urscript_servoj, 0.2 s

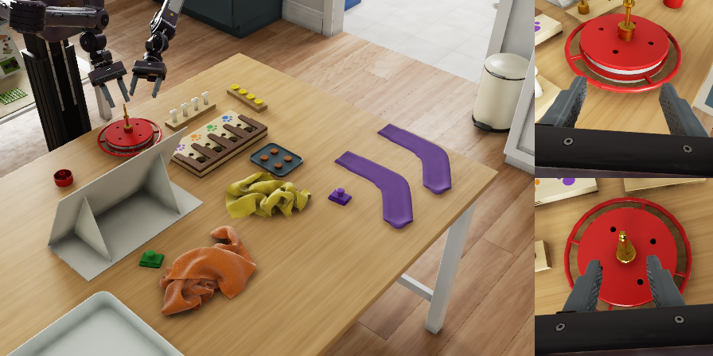R joints 105 16 -115 127 -84 -31 34, 420 -81 945, 57 -10 -82, -18 -98 0, 44. L joints 54 70 -110 128 14 -4 -133, 373 53 894, 46 -79 -40, -86 -51 0, 72. Torso joints 741. Base. Camera 1961 -1112 2112, -50 58 -64, 76 65 0
servoj([1.8242, 0.2777, -1.9994, 2.2250, -1.4687, -0.5493, 0.5938]) # right
rq_move(153) # right
servoj([0.9356, 1.2299, -1.9166, 2.2271, 0.2425, -0.0695, -2.3194]) # left
rq_move(88) # left
set_torso([0.741])
set_base([0.000, 0.000, 0.0000])

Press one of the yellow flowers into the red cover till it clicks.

servoj([1.8552, 0.2665, -2.0017, 2.2386, -1.4640, -0.5164, 0.6109]) # right
servoj([0.9360, 1.2266, -1.9155, 2.2243, 0.2407, -0.0709, -2.3173]) # left
